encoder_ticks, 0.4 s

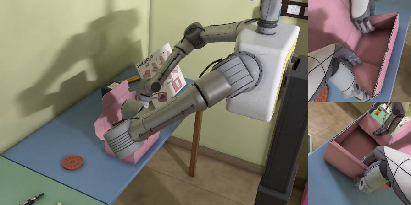R joints 67 35 -106 82 104 -22 -47, 589 -100 24, 4 -10 -99, -2 99 -10, 3, tips 17 41 132, 23 60 133, 6 60 132, -11 60 130. L joints 45 43 -81 108 33 -58 47, 530 108 82, -17 17 -97, -77 60 23, 83, tips 11 -1 134, 25 -100 136, 7 -102 135, -11 -103 131. Torso joints 900. Base. Camera -143 1184 1051, 39 -77 -51, -88 -48 3
2815,2446,841,2985,3231,1799,1516,3,17,41,132,23,60,133,6,60,132,-11,60,130,2556,2539,1129,3280,2421,1388,2585,83,11,-1,134,25,-100,136,7,-102,135,-11,-103,131,900,0,0,2048

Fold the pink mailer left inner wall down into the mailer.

2799,2436,850,2962,3238,1792,1497,0,20,71,117,22,46,127,6,55,130,-11,58,129,2598,2563,1084,3252,2488,1498,2394,83,10,-1,134,25,-99,135,7,-100,135,-11,-100,131,899,0,0,2048
